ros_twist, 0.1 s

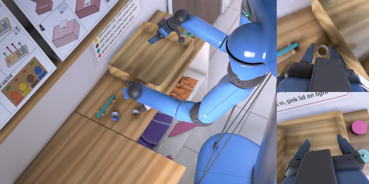R 495 -366 116, 60 -22 -77, -34 -94 0, 94. L 567 -74 25, 32 -56 -76, -87 -49 0, 54. Base. Camera 139 1037 1554, 20 -57 -79, -97 -21 -10

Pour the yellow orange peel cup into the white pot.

right_twist: {linear: {x: 0.000, y: 0.000, z: 0.000}, angular: {x: 0.00, y: 0.00, z: 0.00}}
right_gripper: {position: 0.094}
left_twist: {linear: {x: 0.000, y: 0.000, z: 0.000}, angular: {x: 0.00, y: 0.00, z: 0.00}}
left_gripper: {position: 0.054}
cmd_vel: {linear: {x: 0.000, y: 0.000}, angular: {z: 0.00}}
